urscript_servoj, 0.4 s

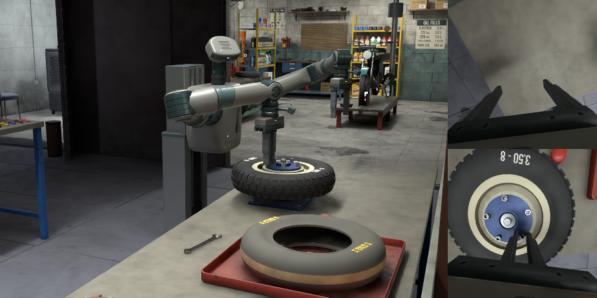R joints 124 73 -110 126 -74 95 -114, 439 -396 915, 0 0 -100, -24 -97 0, 22. L joints 113 46 -89 104 -69 103 -134, 554 258 1015, 0 -1 -100, -24 -97 1, 114. Torso joints 543. Base. Camera 1076 -2225 1354, -40 89 -20, 91 41 0
servoj([2.1717, 1.2714, -1.9157, 2.1953, -1.2967, 1.6560, -1.9966]) # right
rq_move(211) # right
servoj([1.9781, 0.8104, -1.5453, 1.8155, -1.2104, 1.8007, -2.3364]) # left
rq_move(28) # left
set_torso([0.543])
set_base([0.000, 0.000, 0.0000])

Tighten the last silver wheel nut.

servoj([2.1320, 1.2801, -1.8683, 2.1999, -1.3055, 1.6678, -2.5565]) # right
rq_move(255) # right
servoj([1.9771, 0.8108, -1.5459, 1.8169, -1.2111, 1.7997, -2.3357]) # left
set_base([0.000, 0.000, 0.0001])
